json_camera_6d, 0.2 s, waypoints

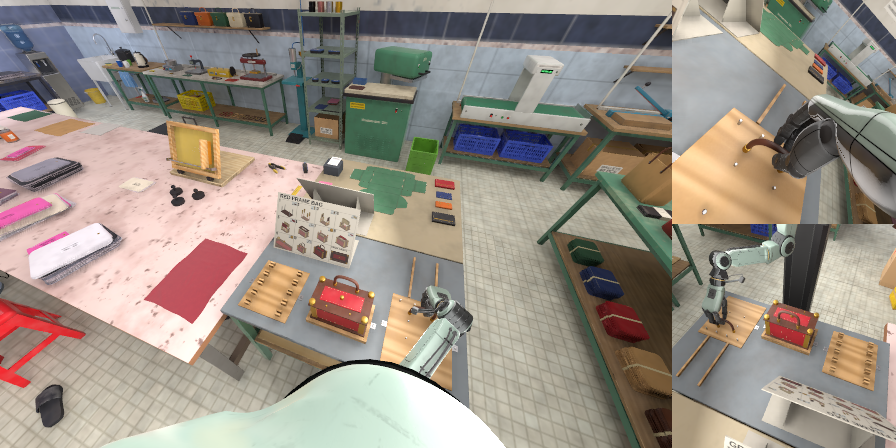R 354 331 877, 0 70 72, 32 -68 66, 13, tips 20 38 148, 31 70 150, 8 71 150, -13 49 80. Base. Head 23 46. Camera 940, 0 -70 -72
{"arm": {"position": [0.354, 0.331, 0.877], "rotation": [-0.948, -0.225, 0.224, 0.318, -0.679, 0.662], "gripper": 0.013, "thumb": [0.020, 0.038, 0.148], "index": [0.031, 0.070, 0.150], "middle": [0.008, 0.071, 0.150], "ring": [-0.013, 0.049, 0.080]}, "base": [0.000, 0.000, 0.000], "head": [0.401, 0.798]}

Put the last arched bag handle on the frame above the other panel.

{"arm": {"position": [0.354, 0.331, 0.877], "rotation": [-0.948, -0.224, 0.225, 0.318, -0.680, 0.661], "gripper": 0.004, "thumb": [0.020, 0.042, 0.148], "index": [0.031, 0.064, 0.150], "middle": [0.008, 0.066, 0.150], "ring": [-0.013, 0.049, 0.080]}, "base": [0.000, 0.000, 0.000], "head": [0.400, 0.798]}
